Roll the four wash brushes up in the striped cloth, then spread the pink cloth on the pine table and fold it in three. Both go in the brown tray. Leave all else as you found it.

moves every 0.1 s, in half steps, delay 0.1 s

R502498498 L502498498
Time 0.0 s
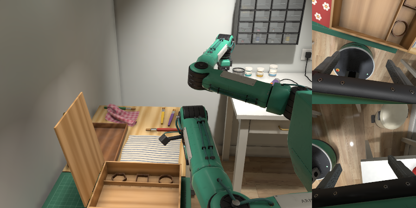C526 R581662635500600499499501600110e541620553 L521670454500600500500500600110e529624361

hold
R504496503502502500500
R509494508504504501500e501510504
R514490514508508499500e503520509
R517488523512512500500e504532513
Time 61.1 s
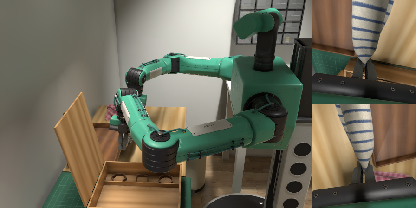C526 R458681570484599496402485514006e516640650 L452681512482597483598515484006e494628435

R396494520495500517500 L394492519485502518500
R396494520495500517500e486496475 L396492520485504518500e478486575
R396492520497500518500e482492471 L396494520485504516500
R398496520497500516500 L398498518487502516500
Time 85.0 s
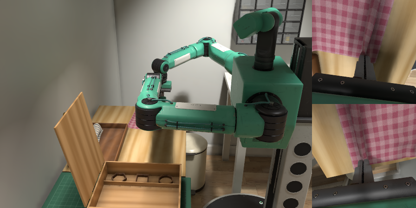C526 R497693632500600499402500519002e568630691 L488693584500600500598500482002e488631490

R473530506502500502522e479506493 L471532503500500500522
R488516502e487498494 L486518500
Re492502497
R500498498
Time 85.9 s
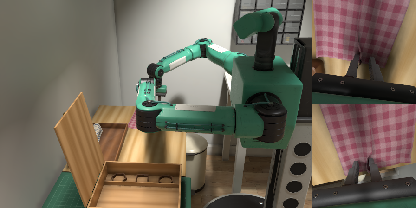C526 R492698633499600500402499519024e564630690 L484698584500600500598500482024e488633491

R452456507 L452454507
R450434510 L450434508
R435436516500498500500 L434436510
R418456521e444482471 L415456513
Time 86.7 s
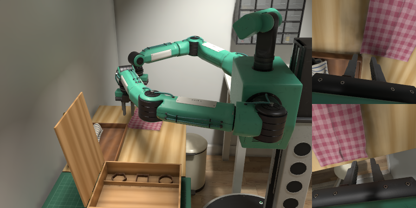C526 R466683640500600499402500518030e549625682 L457683589500600500598500482030e491627502

hold
hold
hold
hold
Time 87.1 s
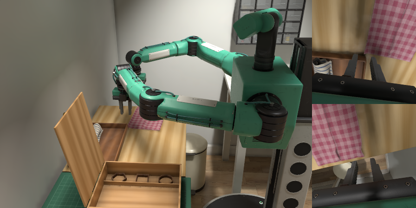C526 R465682640500600500402500518030e549625682 L456682589499600500598501482030e491627502

R507518495 L508520499
R511540492 L514542502500500498500e501524504
R513560492 L514560502e501530506
R509562493e498518500 L510562502500500498500e503532509
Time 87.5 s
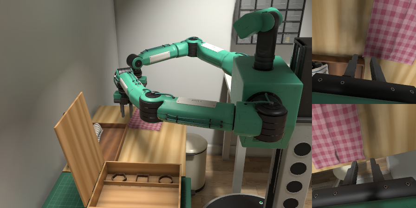C526 R467690639500600500402500518030e549627682 L458690590500600500598500482030e491631502

R507556495 L506558499
R503538496500500500500 L504540499
R505522497 L503522496
R502506498
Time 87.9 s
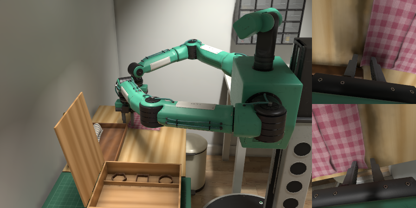C526 R468699638501600500402501518030e548630682 L458700590501600500598499482030e491636502

hold
L502498498
hold
R502500498 L502500498
R502502498 L502502498
R502502498 L502504498
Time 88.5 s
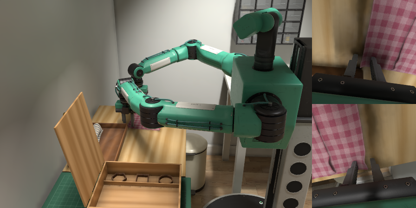C526 R468700638501600500402501518030e549630682 L458700590501600500598499482030e491636502

R500502498
L502502498
R502504498
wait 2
R502502498500500500493 L505502497500500500493
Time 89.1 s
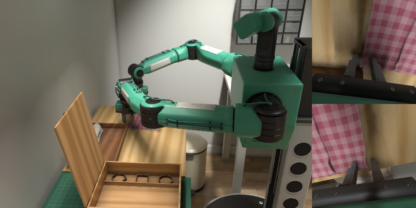C526 R467700638501600500402501518030e548630682 L458700590501600500598499482030e491637503

R507502497 L507502497
R511502498500500500489 L509502495500500500489
R511502498 L511502496
R511504498500500500493 L511502496502500500493
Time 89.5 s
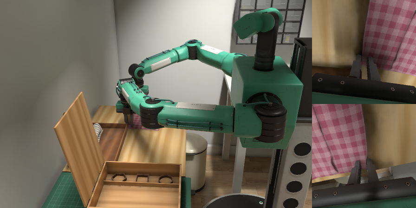C526 R469700638501600500402501518015e549630682 L460700590501600500598499482015e491637502

R513504496 L512502498
R513502496 L511504498500500500495
R513504496 L512504498
R511504498500500500495 L511502498
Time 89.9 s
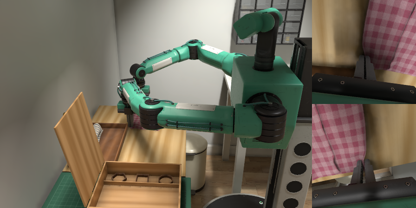C526 R470700638500600500402500518007e550630683 L461700590501600500598499482002e491637501

hold
hold
hold
R511488496 L511486496
R521470495 L521470493
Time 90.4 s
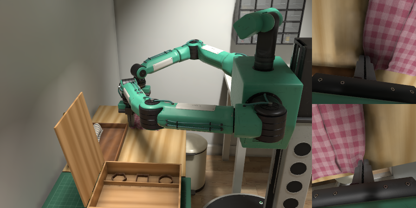C526 R472699638501600500402501518002e551630684 L463699589501600500598499482002e490636500

R536452492 L536454492
R548446490 L550448490
R561456487 L563456488
R567472486 L569472487
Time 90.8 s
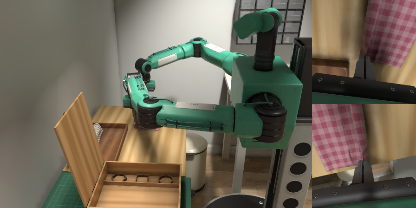C526 R481690636500600500402500518002e558628687 L472690588501600500598500482002e489632495

R571490485 L571492487e497492479
R571506485 L573508487e497500483
R569522485 L569522485e496508487
R563532486 L565532486
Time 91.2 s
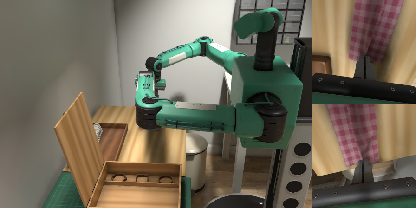C526 R495691633500600500402500518002e567628691 L486691585501600500598500482002e488631491

R550534490 L550534490
R535530494498500500522e517506505 L533530493500500498522
R519518495e506502501 L517518495
Re502498500 L507506497500500500500
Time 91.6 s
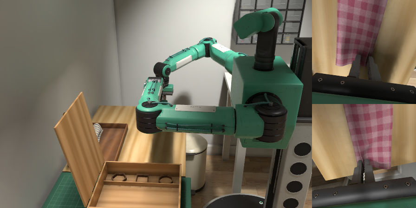C526 R503697632501600499402501518024e572630692 L494697584501600500598499482024e488634490

hold
hold
hold
hold
R519494495 L519494495
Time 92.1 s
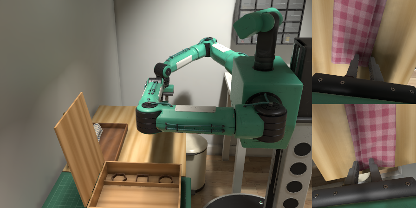C526 R503697632501600499402501518024e572630692 L494697584501600500598499482024e488635490

R534486491502500500517 L536484492500500500517
R536460490 L537458494
R522436489 L524436500500500502500
R494436485 L498436512
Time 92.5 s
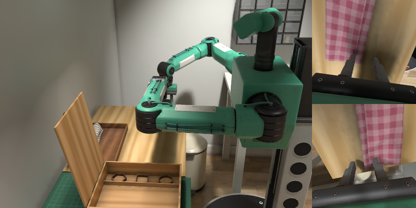C526 R508692631500600500402500518041e576629694 L500692583501600500598499482041e488631490

R472454483 L478452523
R474476488 L479474519500500500500
R489490494 L493490507
hold
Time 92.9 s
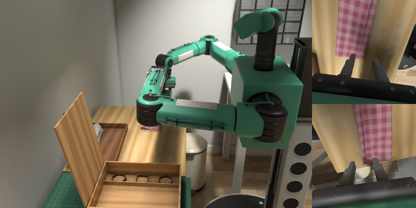C526 R504684628501600500402501518041e571627692 L496684587500600500598499482041e489628493

hold
hold
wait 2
L501500496
hold
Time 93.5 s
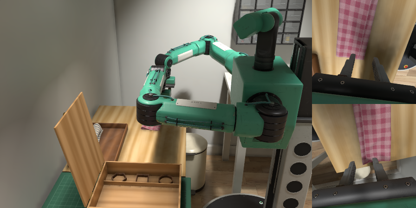C526 R504684628500600500402500518041e571627692 L497684587500600500598500482041e489628493

L500498498
hold
hold
R496530497501502504503 L496532499502500502503e500514502
R492562499 L492564501501500504500e500528502
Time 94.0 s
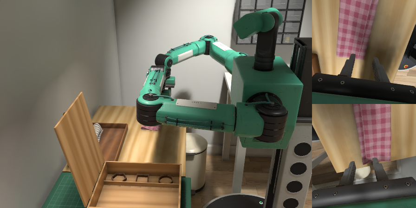C526 R504684628500600500402500518041e571627692 L496684587500600500598500482042e489629493

R494574499501502504500e494518499 L492574499501500504500e501536504
R498560500501500504500 L496560499501502504500
R502534498 L500536498
hold
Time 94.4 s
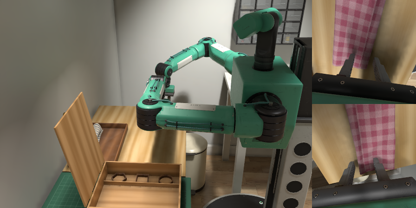C526 R503698629497600501402497519044e570630692 L495698587497600501598503481044e489635493

hold
hold
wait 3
L502496498
hold
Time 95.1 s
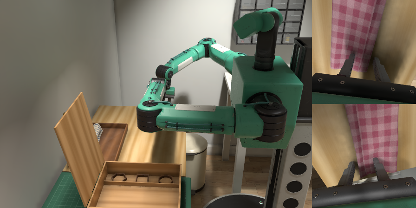C526 R503699629497600501402497519044e571630692 L495699587497600501598503481044e489635493

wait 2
R500500498
R500502498 L502502498
R500504498 L500504498
R502504498 L500504498
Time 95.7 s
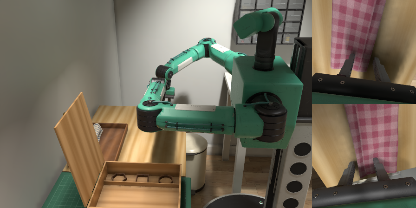C526 R503699629497600501402497519044e570631692 L495699587497600501598503481044e489635493

L500502498
hold
hold
R500502498 L502502498
hold
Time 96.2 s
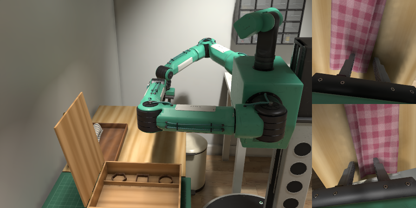C526 R503700629497600501402497519044e570631692 L495700587497600501598503481044e489635493

hold
R502504498 L500504498
hold
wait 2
R498504498500500500489 L498504498500500500489
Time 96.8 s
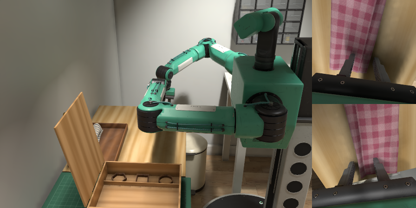C526 R503700629496600501402496519044e570631692 L495700587497600501598503481044e489635493

R494504499 L494504499
R490504500498500498484 L488504500500500498478
R490504500 L488504500
R489504502500500498490 L488504500498500500490
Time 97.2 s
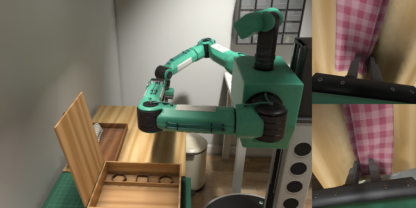C526 R501700629497600501402497519022e569631692 L493700587497600501598503481022e489636493

R488504502 L486504500
R487504504500500500493 L488504500500500500494
R487504504500500500494 L486504500500500500494
R491506505 L488504498
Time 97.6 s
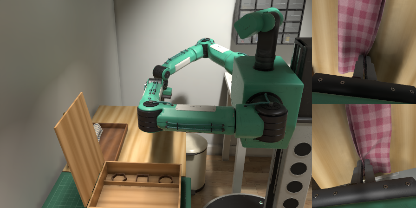C526 R498699629496600500402496519006e568631691 L490700588497600501598503481004e489636494

hold
R500504502 L496504497500498500500
R500504500502500500490
hold
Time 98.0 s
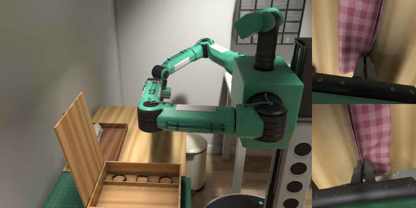C526 R497699629496600500402496519004e567631691 L490700588497600501598503482004e489636494

R502506500
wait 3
R498488502 L494486497
R492468501 L488466496
R486448498 L485444495
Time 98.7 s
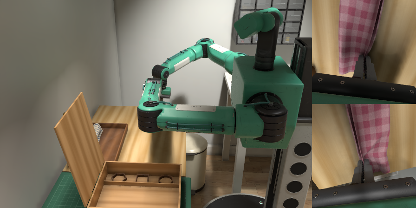C526 R497697630496600501402496519003e567630691 L489698588497600501598503482004e489634494

R482430497 L485430495
R479414495498500500500 L479416493498500502500
R469408489 L471408489496498501500e503448505
R452418470496498501500e451468476 L454416470496498501500e500450488
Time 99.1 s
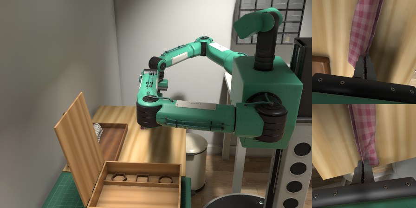C526 R492683629496600500402497519003e564626689 L484683587497600500598503482004e489626493

R435436449496496501500 L439434450495498503500
R422462431496496501500 L426460429495498503500
R419486422495498503500 L424484421496498501500
R418496420495498503500 L422496419496496501500
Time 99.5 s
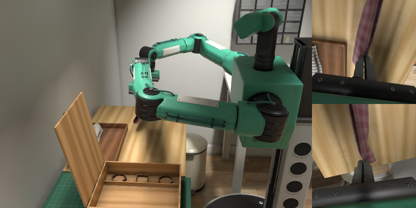C526 R478672618496600497401497516003e547621680 L471672577495600497599504483004e488620484

R420496420495498503500e413494433 L424498417493496503500e495498453
R420498420495498503500e418494430 L424496417493498503500e500490451
R420498418495498505500e424498429 L424494417493498503500
R420498418495498503500e424502421 L423496415495496503500
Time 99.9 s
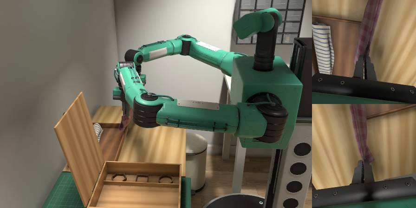C526 R461671602495600493401496515003e530620667 L454671560494600493599505485004e487619474

R418496420495498503500e426504415 L423498415495496503500
R418496420495496503500e433506412 L423498415495498503500
R420498420495496505500e438506409 L422498417493498503500
R424508421e441512403 L428508416493498503500
